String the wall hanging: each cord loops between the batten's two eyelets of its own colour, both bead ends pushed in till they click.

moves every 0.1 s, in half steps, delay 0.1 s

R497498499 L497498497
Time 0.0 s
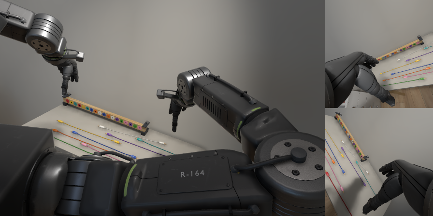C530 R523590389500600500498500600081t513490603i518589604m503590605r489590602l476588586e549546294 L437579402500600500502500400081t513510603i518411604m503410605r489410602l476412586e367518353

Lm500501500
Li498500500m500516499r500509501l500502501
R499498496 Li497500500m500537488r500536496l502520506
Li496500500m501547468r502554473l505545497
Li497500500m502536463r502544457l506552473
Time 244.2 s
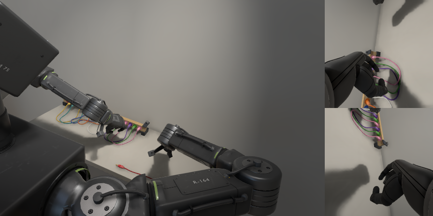C530 R530644408537592511475498597010t515523591i514556592m506536562r492534555l482532550e561581321 L470645431481592535414502449010t514477591i514444592m505463562r492466555l482467550e388576418

R559520432496562508500 L488516443492424496500e601448475
R554522436498558507500 L488516447495430498500e596450470
R546522443499552504500 L488516455495436498500e586456467
R537518455499542503500 L489514464497448497500e572464468
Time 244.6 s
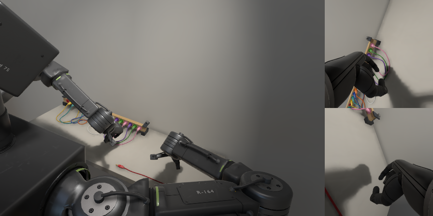C530 R541647396534594497511499599010t515523591i514556592m506536562r492534555l482532550e562583313 L469647421472594520443501418010t514477591i514444592m505463562r492466555l482467550e404569415

R526514465499532503500 L491510474497460499500e556470472
R514508480 L494506483
hold
R501500496500504500500 L497500497500496500500
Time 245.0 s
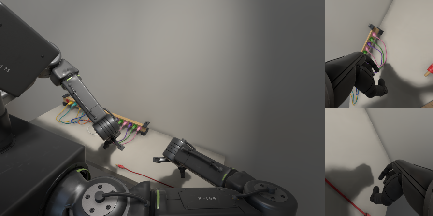C530 R546650389531595490531500595010t515523591i514556592m506536562r492534555l482532550e563585309 L467649416469594511465500406010t514477591i514444592m505463562r492466555l482467550e414563410

hold
hold
hold
B497495500
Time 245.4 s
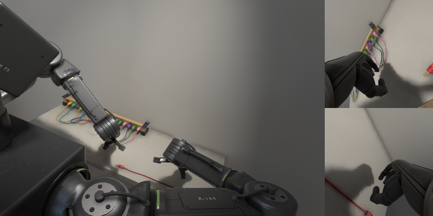C530 R547650389530595489533500594010t515523591i514556592m506536562r492534555l482532550e563585309 L467650416469594511467500406010t514477591i514444592m505463562r492466555l482467550e414563410

B491484500
B484471500
B479464500
B480464500
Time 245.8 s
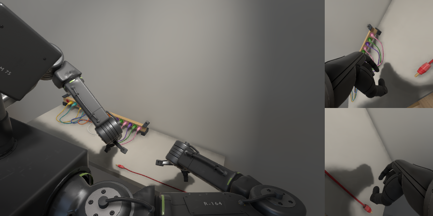C530 R550650384531594489533500594010t515523591i514556592m506536562r492534555l482532550e568585303 L471650411469595510467499406010t514477591i514444592m505463562r492466555l482467550e419563404

B485473500
B493487500
hold
hold
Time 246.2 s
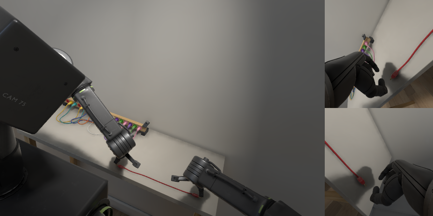C530 R561650372530595490533500594010t515523591i514556592m506536562r492534555l482532550e576585293 L482649398468594511467500406010t514477591i514444592m505463562r492466555l482467550e427563394

hold
hold
hold
R499498498
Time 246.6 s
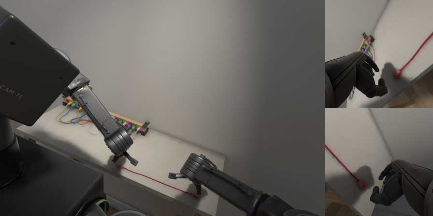C530 R559650373530595489533500594010t515523591i514556592m506536562r492534555l482532550e576585293 L480650400469594511467500406010t514477591i514444592m505463562r492466555l482467550e427563394

hold
hold
hold
hold
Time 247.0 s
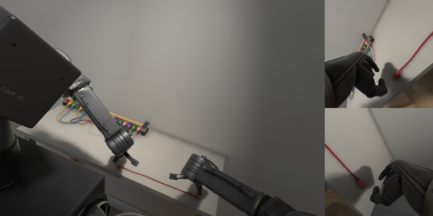C530 R560650373530595489533500594010t515523591i514556592m506536562r492534555l482532550e576585293 L480650400469594511467500406010t514477591i514444592m505463562r492466555l482467550e427563394

R491520499498500494500 L507520495e521510495
R482540502497502491500 L515542495500498500500e537522491
R480556503496502489500 L517560494
R484558503499502490500t500501500i500497500 L513562495501498497500t500499500i500503500
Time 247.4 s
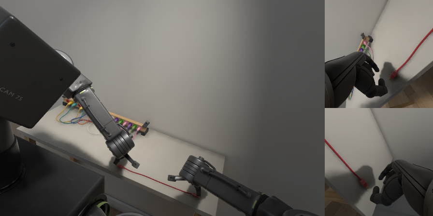C530 R559653373533594488533500594010t515523591i514556592m506536562r492534555l482532550e576586296 L481652399469594511467500406010t514477591i514444592m505463562r492466555l482467550e430565393

R490548501t500504500i501495500 L507550495t501497500i501505500
R493536498499500496500i501495500 L502538495i501506500
R495520498i501495500 Lt500497500i501506500
Rt500502500i500495500 L497510499t500497500i501506500
